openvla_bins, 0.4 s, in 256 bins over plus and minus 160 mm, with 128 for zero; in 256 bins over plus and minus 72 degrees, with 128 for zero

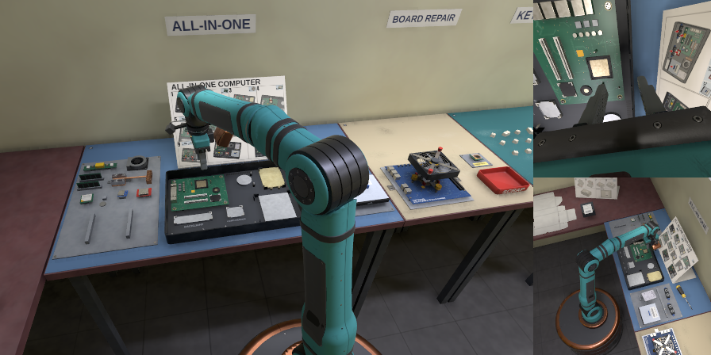R -217 -55 1142, -2 76 65, -34 -62 71, 46. Camera 786, 3 -76 -65

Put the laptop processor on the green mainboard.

43 145 104 128 129 129 106
